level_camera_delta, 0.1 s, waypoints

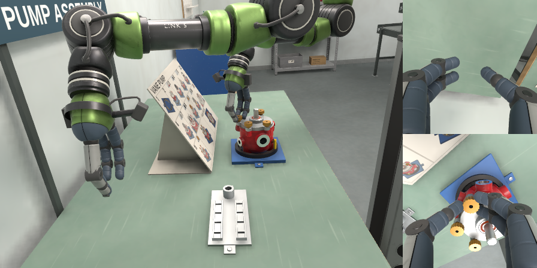R 84 342 867, 0 100 0, 58 0 81, 15, tips 0 -17 145, 12 14 146, -12 16 147. L -181 266 431, 0 100 0, 2 0 -100, 30, tips 0 24 145, 12 -23 147, -12 -23 146. Base. Camera 1319, -4 41 91, 100 9 0

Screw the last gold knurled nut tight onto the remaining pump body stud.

R501499499500454501503t500497500i500502500m500502500 L500500500500499500500t500500500i500500500m500500500 B500500500
